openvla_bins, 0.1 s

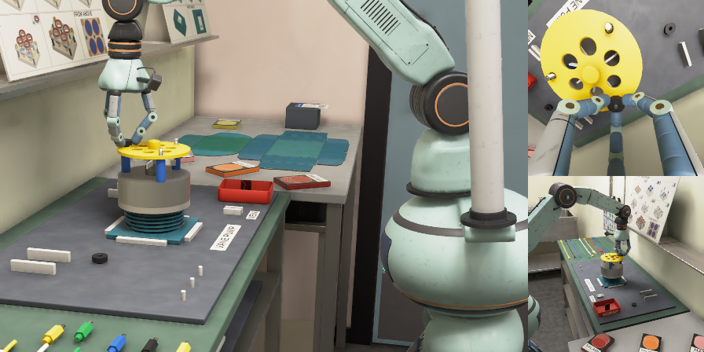R -259 -71 1383, -4 97 25, -96 3 -27, 19, tips 0 -18 146, 15 9 146, -15 9 146. Base. Camera 465, 3 -97 -24

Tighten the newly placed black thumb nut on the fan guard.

128 127 128 128 146 132 8 128 128 128 128 128 128 128 128 128 128 128 128
